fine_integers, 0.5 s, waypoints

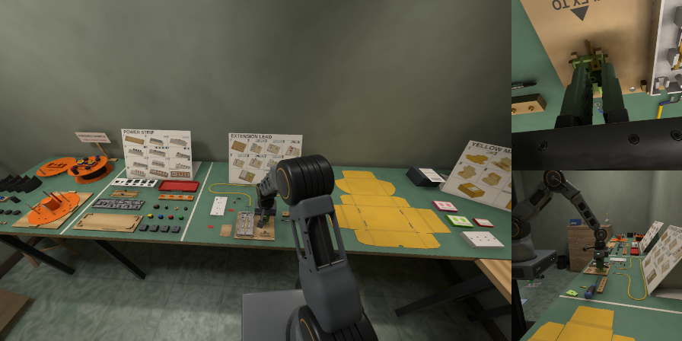R 489 91 43, -1 0 -100, 12 99 0, 13. Base. Camera 24 162 745, 75 -4 -66, -6 -100 0
48928,9145,4298,-1891,-31270,70,1336,0,0,0

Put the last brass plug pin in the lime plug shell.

49413,9130,5725,-1891,-31267,70,1336,5,0,1
